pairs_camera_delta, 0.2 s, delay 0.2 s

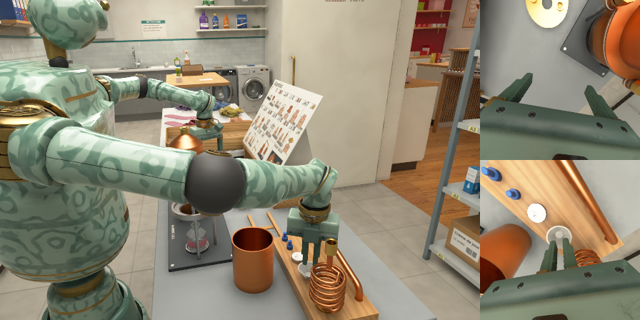R 167 236 734, 2 93 36, 95 9 -29, 12. L -129 -15 1208, 3 93 36, -86 20 -46, 102. Base. Camera 582, -3 -93 -36

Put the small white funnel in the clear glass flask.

R: position x=+2 y=+4 z=+1 rotation rx=+0.1 ry=+0.5 rz=-0.7 | L: position x=+0 y=+0 z=+0 | base forward=+0 left=+0 turn_left=+0.0
